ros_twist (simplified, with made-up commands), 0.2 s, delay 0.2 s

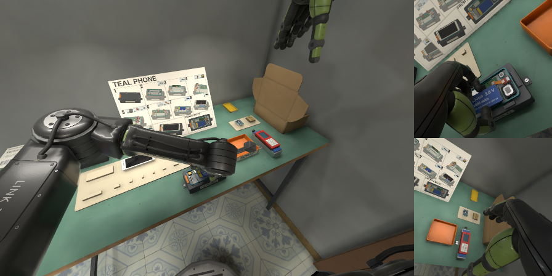R 421 -256 419, 0 0 -100, 100 0 0, 96, tips 15 -12 123, 21 106 124, 4 106 125, -13 107 122, -28 104 102. L 402 -64 46, -1 -1 -100, -96 -29 1, 16, tips 17 -25 107, 17 -67 108, 6 -45 65, -10 -43 57, -22 -41 52. Base. Head -10 42. Camera 104 -16 486, 73 -12 -67, -17 -99 0

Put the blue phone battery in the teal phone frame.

right_twist: {linear: {x: 0.000, y: 0.000, z: 0.000}, angular: {x: 0.00, y: 0.00, z: 0.00}}
right_gripper: {position: 0.096}
right_thumb: {thumb_x: 0.000, thumb_y: 0.000, thumb_z: 0.000}
right_index: {index_x: 0.000, index_y: 0.000, index_z: 0.000}
right_middle: {middle_x: 0.000, middle_y: 0.000, middle_z: 0.000}
right_ring: {ring_x: 0.000, ring_y: 0.000, ring_z: 0.000}
right_little: {little_x: 0.000, little_y: 0.000, little_z: 0.000}
left_twist: {linear: {x: -0.003, y: 0.011, z: -0.002}, angular: {x: 0.00, y: 0.00, z: 0.00}}
left_gripper: {position: 0.001}
left_thumb: {thumb_x: 0.000, thumb_y: 0.000, thumb_z: 0.000}
left_index: {index_x: 0.000, index_y: 0.000, index_z: 0.000}
left_middle: {middle_x: 0.000, middle_y: 0.000, middle_z: 0.000}
left_ring: {ring_x: 0.000, ring_y: 0.000, ring_z: 0.000}
left_little: {little_x: 0.000, little_y: 0.000, little_z: 0.000}
cmd_vel: {linear: {x: 0.000, y: 0.000}, angular: {z: 0.00}}
head: {pan: 0.00, tilt: 0.00}
